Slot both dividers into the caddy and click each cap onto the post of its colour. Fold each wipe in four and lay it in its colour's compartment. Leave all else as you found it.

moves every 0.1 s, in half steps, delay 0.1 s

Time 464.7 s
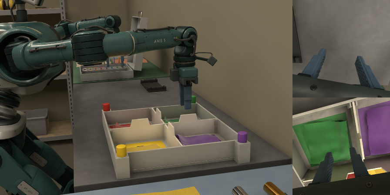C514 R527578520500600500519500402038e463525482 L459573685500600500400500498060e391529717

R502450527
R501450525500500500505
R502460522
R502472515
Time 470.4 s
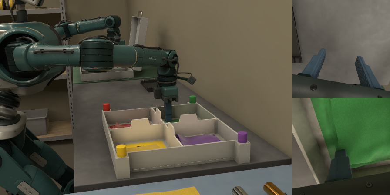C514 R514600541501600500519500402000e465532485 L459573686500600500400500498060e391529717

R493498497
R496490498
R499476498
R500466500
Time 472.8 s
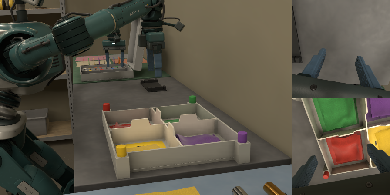C514 R503553525500600501519500402100e452518473 L459573685500600500400500498060e391529717

R499496498
hold
hold
R487500498 L493496500500500500505
R474498495500500500503 L485488498500500500515
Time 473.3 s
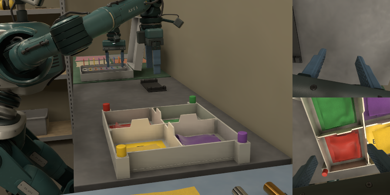C514 R502552524500600500518500402100e452518472 L459573685500600500400500498060e391529717

R457496491 L476480496
R446496488498500501504e467500473 L473478493500500500515
R442496489 L470476493
R442496489 L468474494500500500512
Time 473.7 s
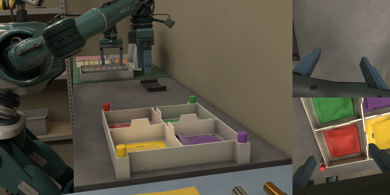C514 R492551522500600500518500402105e446518467 L454569684500600500400500498085e387529717

R442496489 L469474495
R442494489500500500504 L468476494500500500511
R440494490 L468476494
R444496489 L471476494500500500506
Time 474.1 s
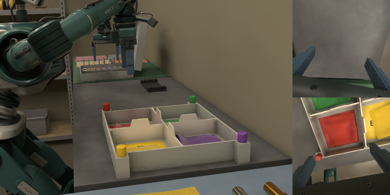C514 R480550520501600500518500402109e439521462 L447563683501600500400501498105e382529718

R454498490 L476480496
R467498492 L482486497
R485498498 L490494499
R496500500
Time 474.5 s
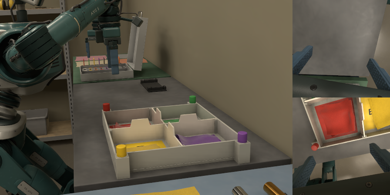C514 R471549518501600500518500402109e435523459 L442559682501600500400501498110e380530718

hold
hold
hold
hold
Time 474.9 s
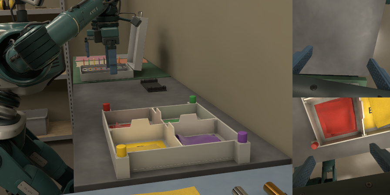C514 R471549518500600500518500402109e435523459 L442559682501600500400501498110e380530718

hold
hold
hold
hold
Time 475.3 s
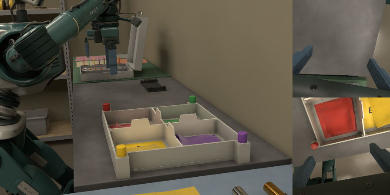C514 R471549518500600500518500402109e435523459 L442559682501600500400501498110e380530718

done
